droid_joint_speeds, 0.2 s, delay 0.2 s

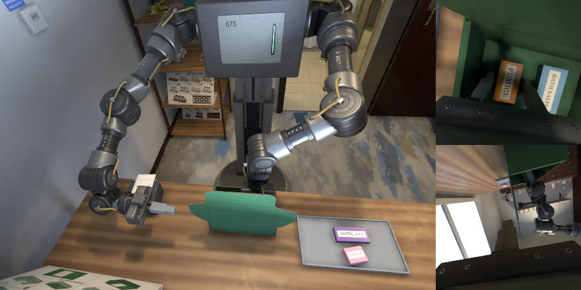R joints 68 27 -93 32 -43 79 23, 636 -207 177, -2 98 -17, -100 -2 0, 0. L joints 76 4 -115 83 -60 -28 -10, 535 50 27, 31 0 -95, 2 -100 0, 54. Torso joints 847. Base. Camera 948 57 817, -67 -18 -72, -16 98 -10

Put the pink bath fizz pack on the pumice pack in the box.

[0.00, 0.00, 0.00, 0.00, 0.00, 0.00, 0.00, 1.00, 0.26, 0.06, 0.19, 0.40, -0.38, 0.08, 0.35, 0.51, -0.001, 0.000, 0.000, 0.00]
